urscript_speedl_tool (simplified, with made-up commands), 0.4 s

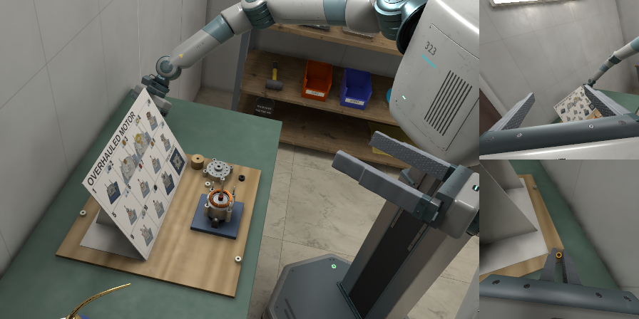R -233 931 1046, -41 75 -52, -79 0 62, 14. L 233 392 464, -76 7 65, 64 27 72, 128. Base. Camera 1783, 9 68 73, 99 -13 0

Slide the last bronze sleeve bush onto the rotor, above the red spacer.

right: speedl(in_tool([0.026, 0.001, -0.061, -0.03, -0.05, 0.03]), a=5)
right: rq_move(255)
left: speedl(in_tool([0.000, 0.000, 0.000, 0.00, 0.00, 0.00]), a=5)
left: rq_move(0)
set_base([0.000, 0.000, 0.000])
